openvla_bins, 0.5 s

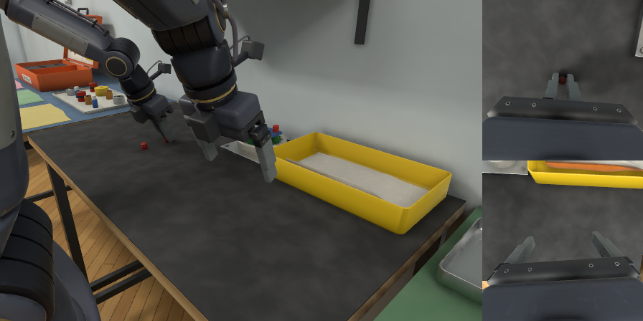R -4 2 538, 25 72 65, 77 26 -59, 110. L -189 -65 887, 31 70 65, 71 28 -64, 15. Base. Camera 1144, -1 -91 -41

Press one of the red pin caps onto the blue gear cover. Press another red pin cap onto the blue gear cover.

128 128 128 128 128 128 254 131 113 121 128 128 128 0 128 128 128
